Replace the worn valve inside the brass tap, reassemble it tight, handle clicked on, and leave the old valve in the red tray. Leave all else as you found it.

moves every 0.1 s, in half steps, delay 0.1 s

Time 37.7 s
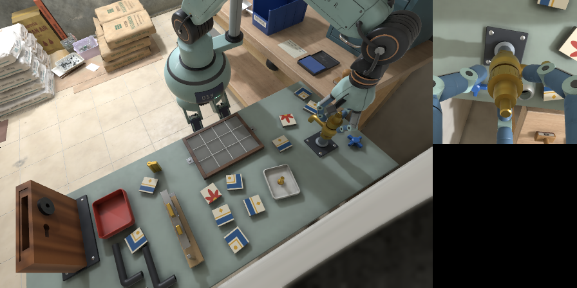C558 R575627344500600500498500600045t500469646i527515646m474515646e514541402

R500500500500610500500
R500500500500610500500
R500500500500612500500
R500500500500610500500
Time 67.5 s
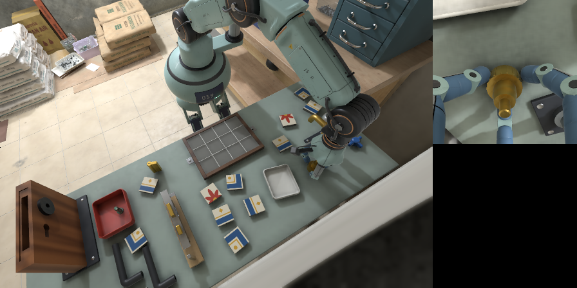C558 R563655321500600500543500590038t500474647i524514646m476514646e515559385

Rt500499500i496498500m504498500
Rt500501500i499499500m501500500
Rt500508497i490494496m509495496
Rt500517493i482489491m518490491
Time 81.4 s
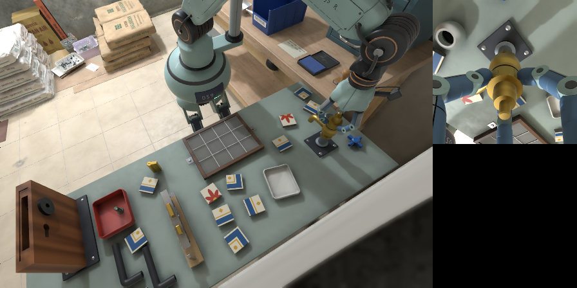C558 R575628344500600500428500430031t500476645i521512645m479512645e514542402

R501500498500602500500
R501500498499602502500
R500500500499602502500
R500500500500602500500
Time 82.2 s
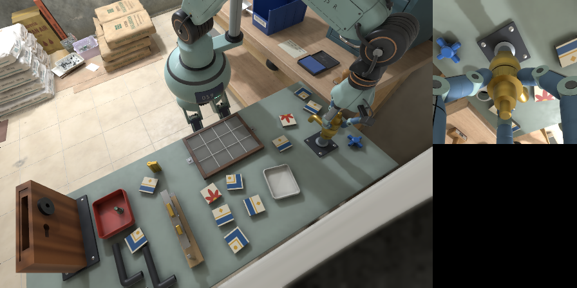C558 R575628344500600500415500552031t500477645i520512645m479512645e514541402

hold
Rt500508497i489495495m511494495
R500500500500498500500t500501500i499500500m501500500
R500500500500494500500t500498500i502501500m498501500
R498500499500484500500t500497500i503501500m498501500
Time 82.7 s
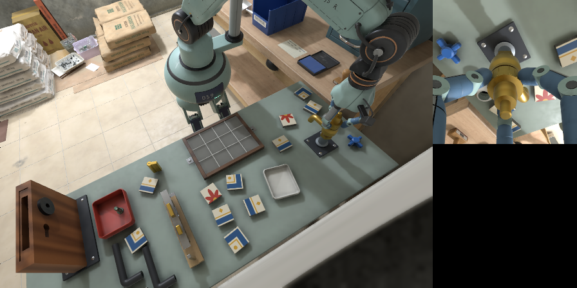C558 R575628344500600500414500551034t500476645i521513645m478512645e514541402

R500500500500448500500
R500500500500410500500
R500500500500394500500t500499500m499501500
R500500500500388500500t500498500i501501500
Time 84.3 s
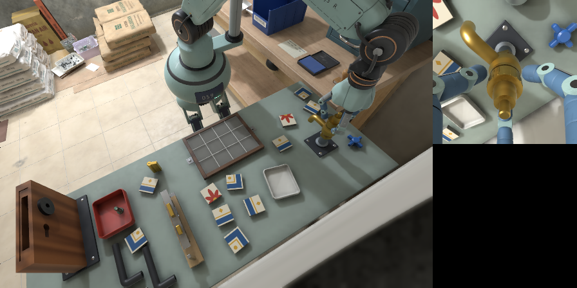C558 R575628344500600500575500434045t500469646i526515646m474515646e514541402

R500500500501390498500
R500500500501392498500
R500500500500390500500
R500500500500388500500
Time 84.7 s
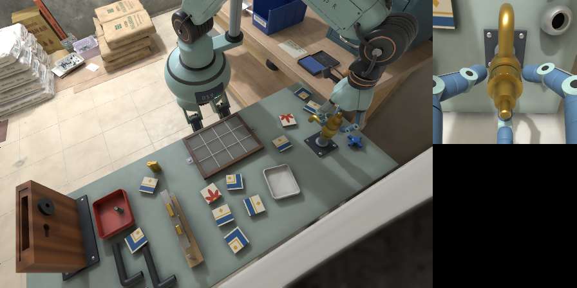C558 R575628344501600500599499510045t500469646i526515646m474515646e514541402

R500500500500390500500
R500500500500396500500
R500500500500434500500
hold
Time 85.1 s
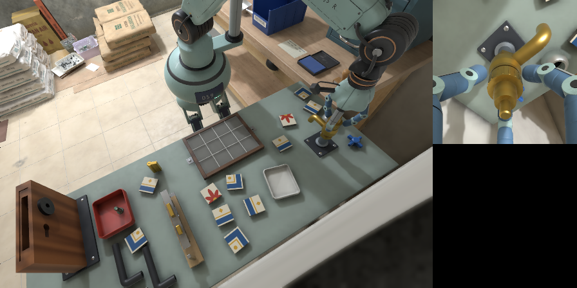C558 R575628344500600500565500576045t500469646i526515646m474515646e514541402

hold
hold
Rt500505500i496498500m504498500
hold
Rt500505500i496498500m504497500
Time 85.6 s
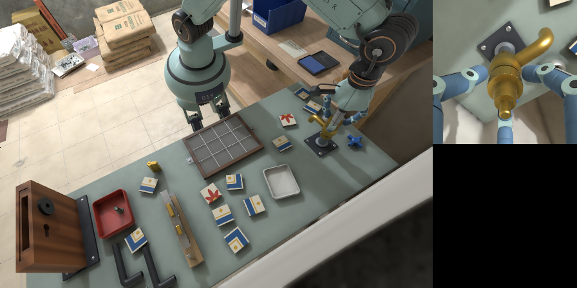C558 R575628344500600500562500579041t500472647i525514646m475515646e514541402

Rt500505500i496498500m504497500
Rt500502500i499499500m504497500
Rt500504498i495497498m505497498
Rt500511495i486492493m514492493
R500500500t500517492i479488488m521488488
R500500500500524500500i480488489m520489489
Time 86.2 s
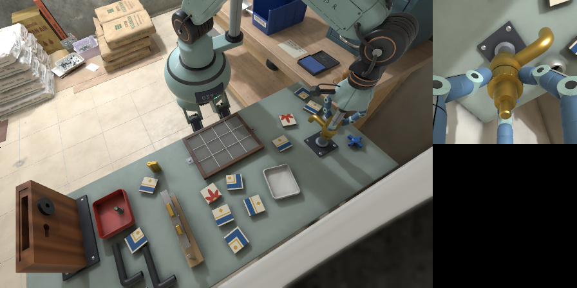C558 R575628344500600500562500578033t500476646i521513646m479512646e514541402

R500498500500568500500i480488490
R500498500499600502500m519488490
R500500500499612502500t500517493i478489489m520487489
R500500500500612500500t500518492i476488487m521486488
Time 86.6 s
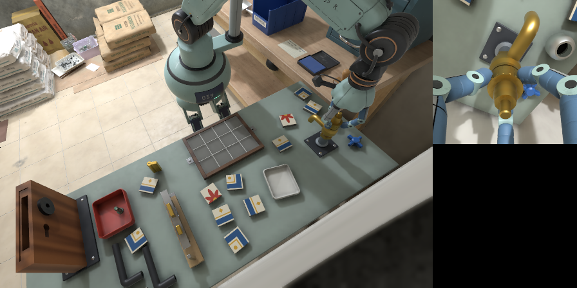C558 R575628344500600500593500536032t500476646i522511646m480513646e514541402

R500498500500612500500m520486488
R500498500500612500500i476489488
R500500500498612499500
R500500500498610499500
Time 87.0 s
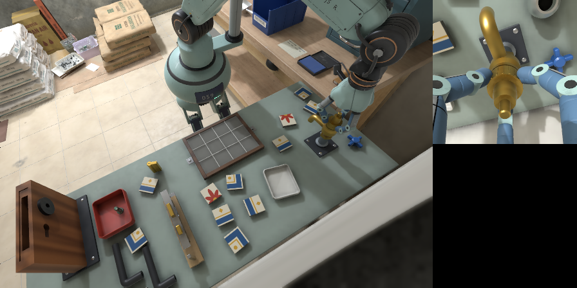C558 R575628344500600500589500454031t500476646i522511646m480512645e514542402

R500500500500610500500
R500500500500610500500
R500500500499614502500
R500500500499612502500
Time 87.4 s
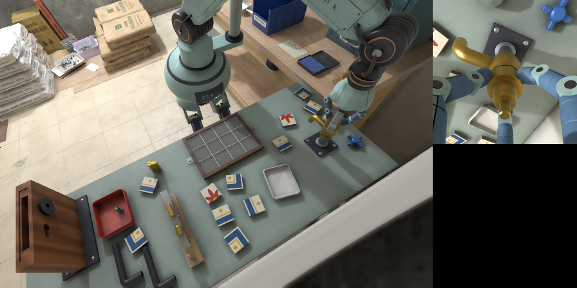C558 R575628344500600500526500403031t500476646i521511646m480512646e514541402

R501500498500610500500
R501500498498612499500
R500500500498612499500
R500500500500612500500
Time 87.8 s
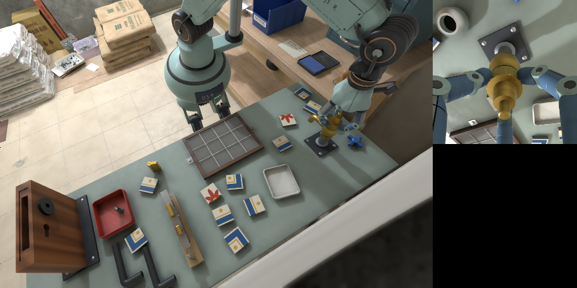C558 R575628344500600500446500416031t500476646i521511646m480512646e514542402

R501500498500610500500
R500500500499612502500
R500500500499612502500
R500500500499612502500
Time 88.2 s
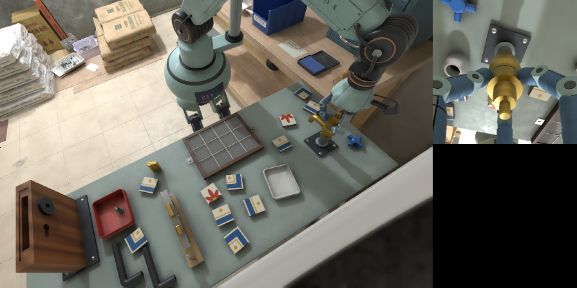C558 R575628344500600500401500483031t500476646i521512646m479512646e514541402

R500500500500612500500
R500500500500586500500
R500500500500542500500
hold
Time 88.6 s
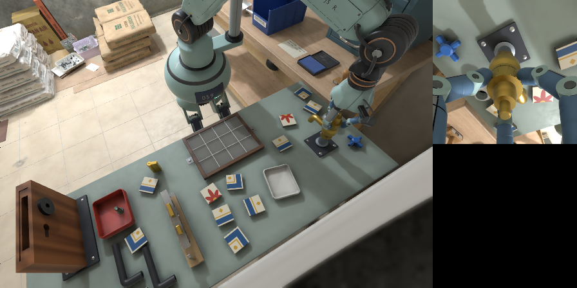C558 R575628344500600500414500551031t500476646i521512646m479512646e514542402

R500500500500502500500
hold
hold
R500500500500498500500t500509496i488494495m511493495
Rt500501500i499500500m501500500
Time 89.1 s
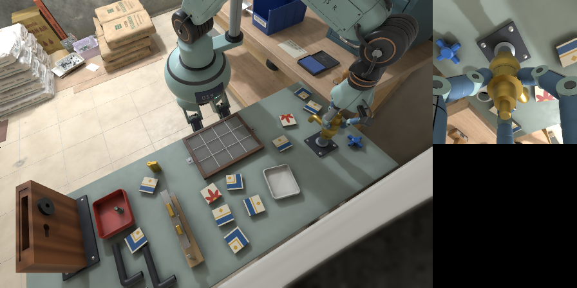C558 R575628344500600500415500552031t500476646i521512646m479512646e514542402

R500500500500494500500t500498500i502501500m498501500
R500500500500484500500t500496500i503502500m497502500
R500500500500450500500i503502500m497502500
R500500500500416500500i502501500
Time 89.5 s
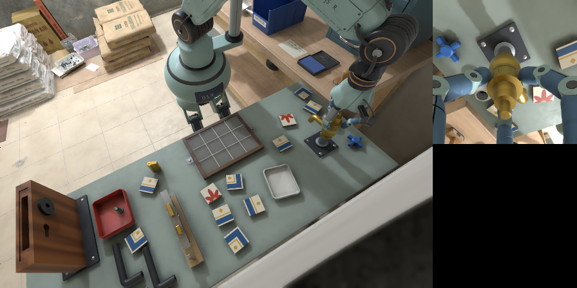C558 R575628344500600500412500547037t500474646i523513646m477513646e514541402

R500500500500400500500t500498500i502501500
R500500500500398500500t500498500i502501500m498501500
R500500500500398500500
R500500500502398501500
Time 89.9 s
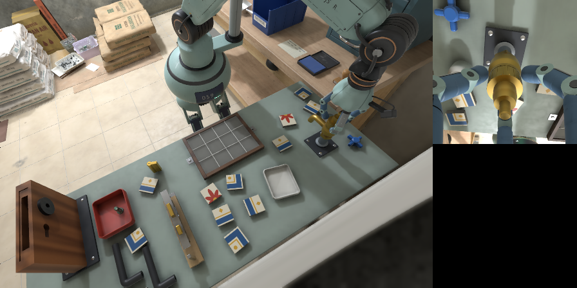C558 R575628344500600500402500480042t500471646i525515646m475515646e514541402

R500500500502400501500t500499500
R501500498501396498500
R498500499501396498500
R498500499500398500500
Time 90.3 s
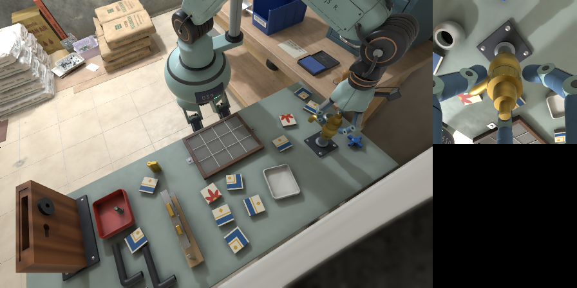C558 R575628344500600500444500417045t500469646i526515646m474515646e514541402

R500500500500398500500
R502500501502396501500
R500498500502396501500
R500500500500396500500
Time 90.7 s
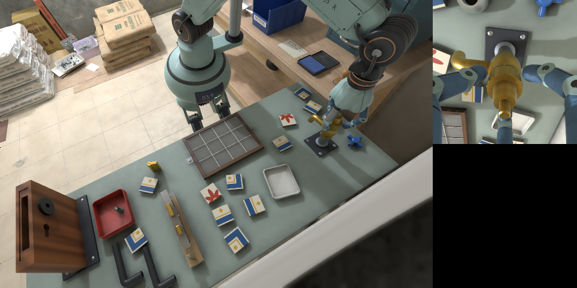C558 R575628344500600500517500401045t500469646i526515646m474515646e514541402

R500500500500396500500
R500500500502398501500
R500500500502398501500
R500500500500398500500
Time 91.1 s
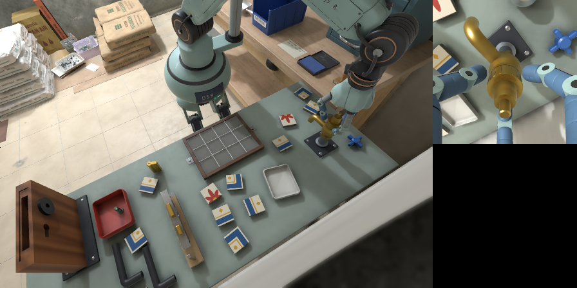C558 R575628344500600500581500441045t500469646i526515646m474515646e514542402

R500500500501398498500
R500500500500398500500
R500500500500398500500
R500500500502396501500
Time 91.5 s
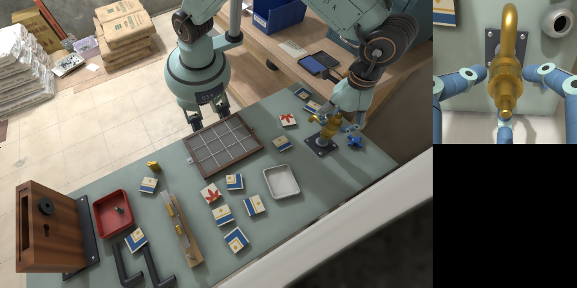C558 R575628344500600500599500514045t500469646i526515646m474515646e514541402

R500500500502396501500
R500500500500404500500
R500500500500440500500
R500500500500478500500
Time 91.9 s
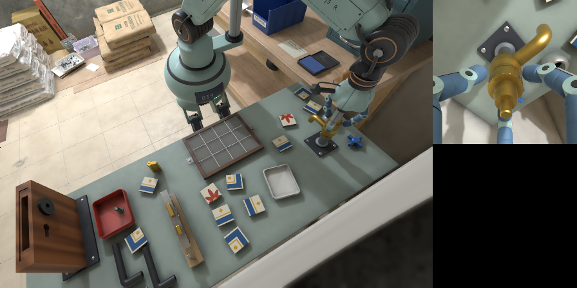C558 R575628344500600500563500578045t500469646i526515646m474515646e514542402

hold
hold
Rt500505500i496498500m504497500
Rt500501500i499499500m501499500
Rt500507498i491495497m509495497
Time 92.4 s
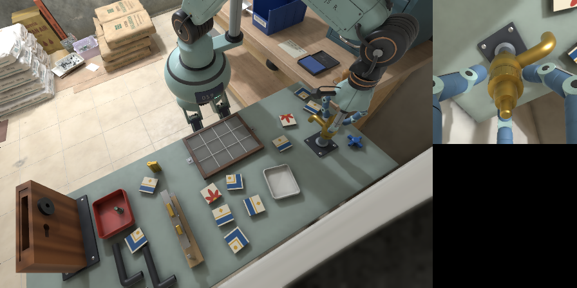C558 R575628344500600500555500584044t500470646i526515646m474515646e514542402

Rt500504500i497498500m504498500
Rt500503501
Rt500498501i500500501m500501501
Rt500506498i490495496m509495496
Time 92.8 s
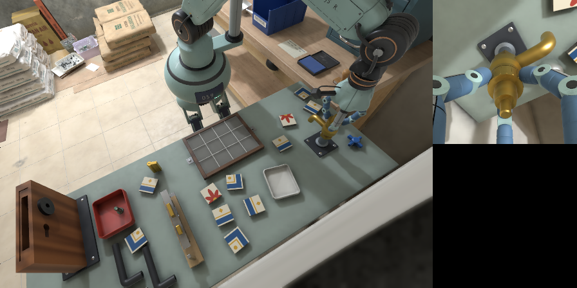C558 R575628344500600500555500583036t500474646i523513646m478513646e514542402

Rt500513494i482490491m518490491
R500500500500506500500t500517492i477487487m523487487
R500500500500544500500m522488488
R500500500500584500500
R500500500500600500500
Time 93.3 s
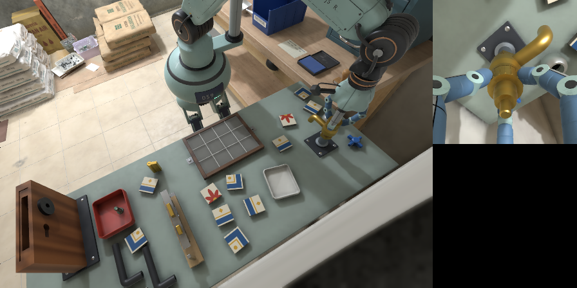C558 R575628344500600500572500569031t500477645i521511645m480512645e514542402

R500500500498604499500i478489489m520488489
R500500500498606499500
R500500500500604500500
R500500500500604500500
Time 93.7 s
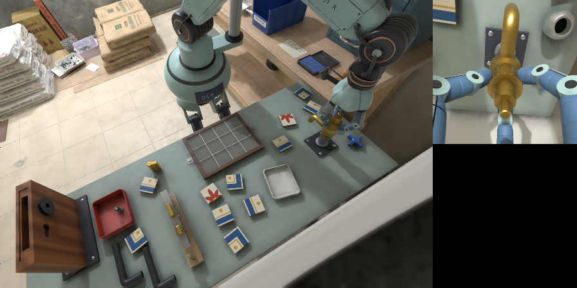C558 R575628344500600500600500498031t500477645i521511645m480512645e514541402

R500500500499604502500
R500500500499606502500
R500500500500606500500
R500500500498604499500i478491489
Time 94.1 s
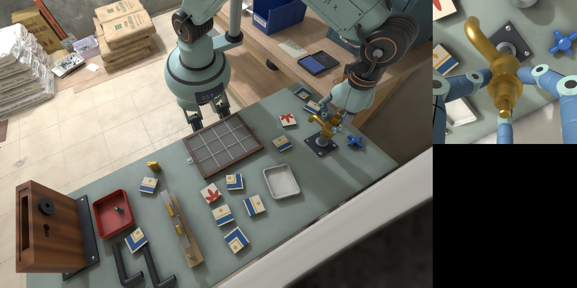C558 R575628344500600500562500422031t500476645i521511645m480512645e514542402

R500500500498606499500
R500500500500604500500
R501500498500604500500
R501500498499604502500
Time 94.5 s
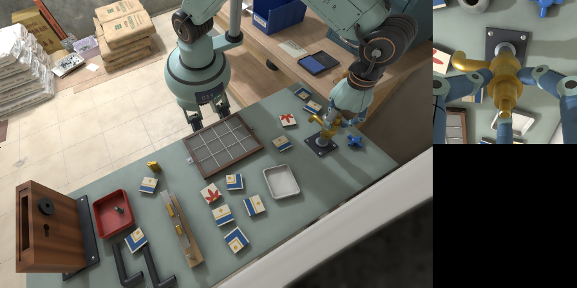C558 R575628344500600500489500401031t500476645i521511645m480511645e514541402

R500500500499606502500
R500500500500606500500
R500500500500602500500
R501500498500586500500
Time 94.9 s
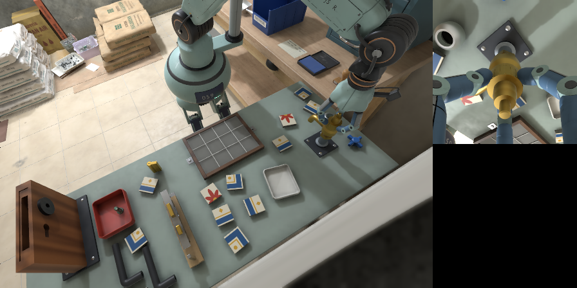C558 R575628344500600500428500430031t500476645i521512645m480511645e514541402

R501500498499566502500
R501500498499558502500
R501500498500556500500m519486488
R499500497500556500500
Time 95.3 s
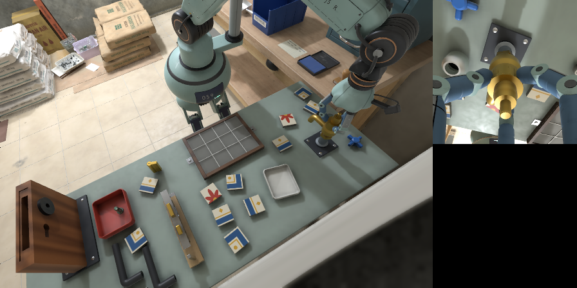C558 R575628344500600500404500474031t500477645i522510645m481514645e515542402

R498500499500556500500t500514494i476494489m517482488
R498500499499558502500i475496489
R498500499499554502500
R500500500500534500500i475498489m516480488
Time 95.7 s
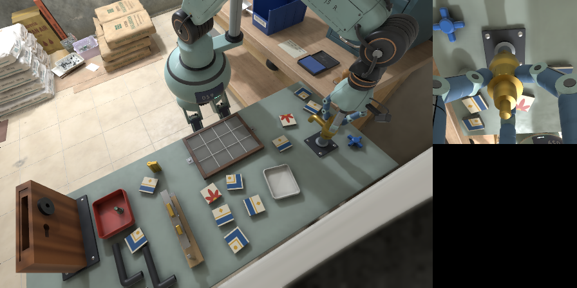C558 R575628344500600500401500515031t500476645i522507645m483516645e514542402

R500500500t500515493i475500489m514477488
Ri475502490m514476488
Rm513475488
Rt500512495i481498492m513482491
Rt500504499i494500498m504494498
R499500502500500500500t500499500i501500500m499500500
R499500502500496500500t500497500i503502500m497501500
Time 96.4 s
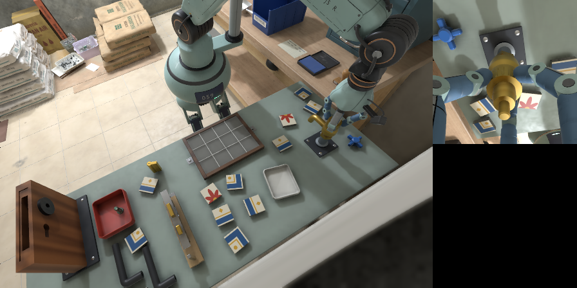C558 R575628344500600500403500523032t500476645i522507645m483518645e514542401

R500502500500488500500t500497500m497501500
R500500500500470500500i501502500
R500500500500458500500
R500498500500470500500t500499500i502503500m497500500
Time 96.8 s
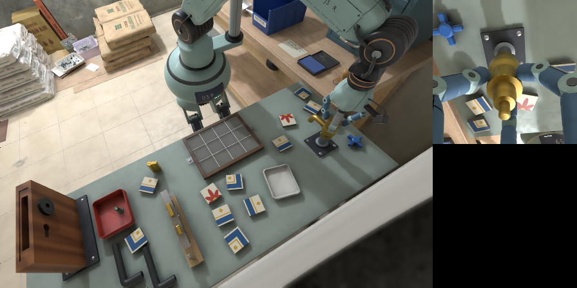C558 R575628344500600500401500512038t500473646i524508645m480519645e514542401

R500500500t500498501i502505501m496498501
Rt500497501i502505501m495497501
Ri501504502
Rt500504500i496500501m502496500
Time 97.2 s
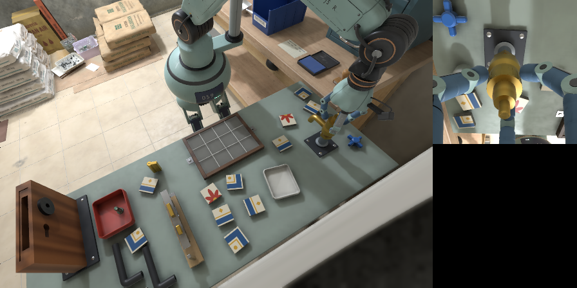C558 R575628344500600500400500499042t500471646i526512646m476517646e514542402

Ri492497500
Ri495498500m503497500
Rt500504500i495498500m503497500
Rt500499500i500501500m503498500
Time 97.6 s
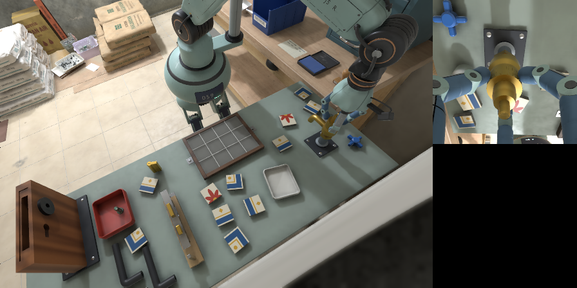C558 R575628344500600500400500499034t500475646i521512646m479513646e514542401

Rt500504498i494497497m505497498
Rt500511495i485491492m514492493
Rt500514495i482490491m516490492
R500500500500502500500t500513495
R500500500500518500500
R500500500500536500500m515491493
R500500500499546502500t500514494i481490490m517489491
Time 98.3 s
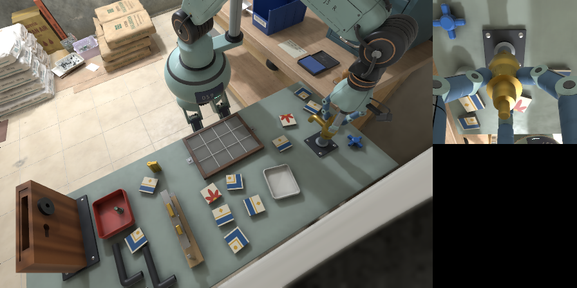C558 R575628344500600500400500508031t500476646i521510646m480513646e514542401

R500500500499544502500t500516493i477491489m517486490
R500500500500528500500t500518492i474492487m518482488
Ri473494487m517480488
Ri473496488m516479488
